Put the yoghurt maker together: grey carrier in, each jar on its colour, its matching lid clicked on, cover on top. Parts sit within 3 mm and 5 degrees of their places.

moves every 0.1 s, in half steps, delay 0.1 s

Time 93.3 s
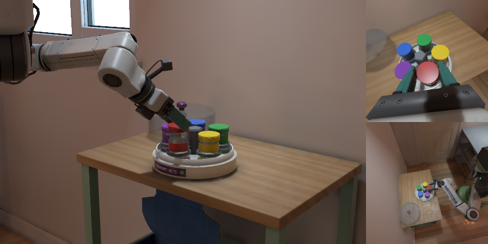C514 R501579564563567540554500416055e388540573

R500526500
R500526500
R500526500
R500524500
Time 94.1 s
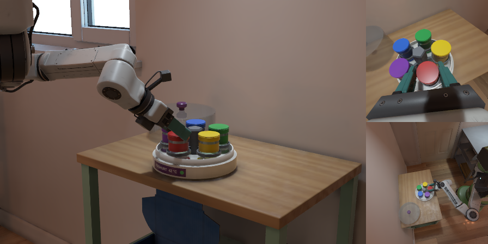C514 R501585564564565541554500416055e387545571

R500510498
R500504498498500504510
R500504498498500504508
hold
hold
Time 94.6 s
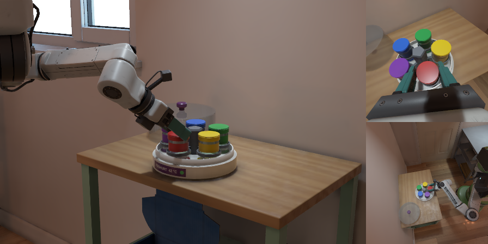C514 R501586564563566541554500416055e387544572

R500500500
hold
R500496500
R500482500
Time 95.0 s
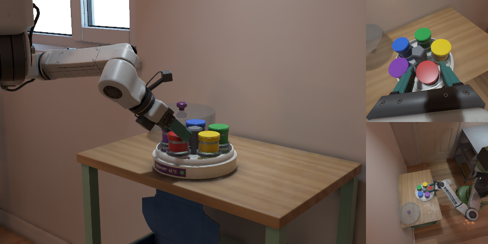C514 R501586564563567540554500416063e387544572

R500462502
R499438510e501460506
R499424526e493448505
R495440560500496500500e476476497
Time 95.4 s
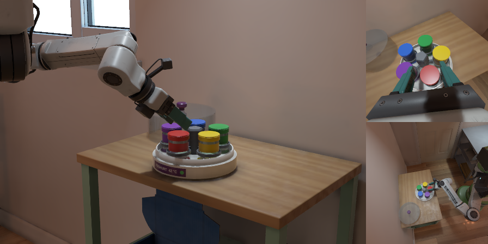C514 R501579564563567540554500416063e388539573

R493468590500492500500e473498491
R491490606500490498500e475500489
R490496610500488498500e477494493
R490500612502488498500
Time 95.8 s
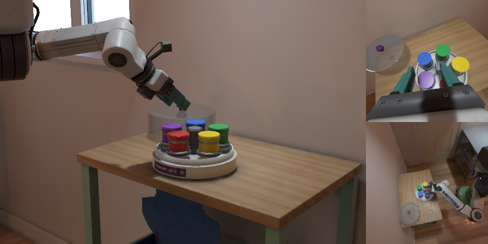C514 R500570584561566544559500419063e383535572

R491498610502488498489
R491498610502486498500
R491498610502486498500
R491498608502488498500
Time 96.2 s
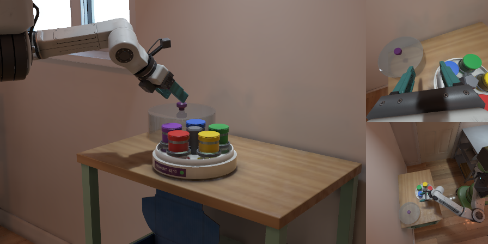C514 R498570607557566550566500425062e381534571

R489498607502488498500
R491498608500488498500
R491502606500490498500
R495516586
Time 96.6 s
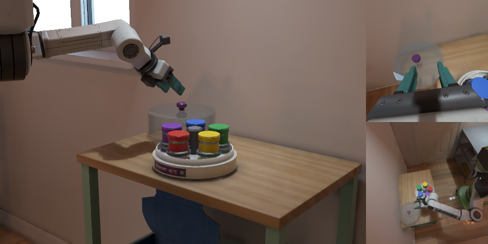C514 R496570630553565555572499431052e385534573

R503532561502496500500
R506534535502498500500
R506524515
R501514506
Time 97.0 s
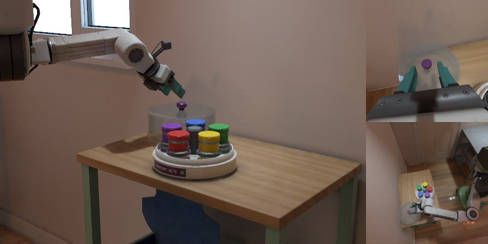C514 R496576642552564556574500432052e390537574

R502508502
hold
hold
hold
hold
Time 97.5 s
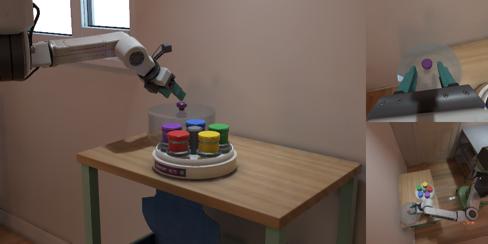C514 R496577643552564556574500432052e391538574

R507510507
R514520516
R519530523
R521530525
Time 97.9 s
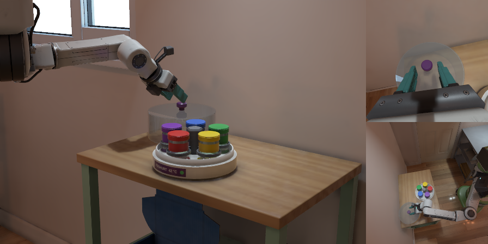C514 R498580645552564556574500432052e393539574

R518526520
R512516514500500500470
R507508507
R504504502
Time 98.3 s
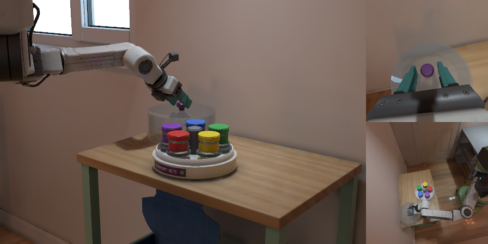C514 R502585649552564556573500432052e399542575

hold
R500500500
hold
hold
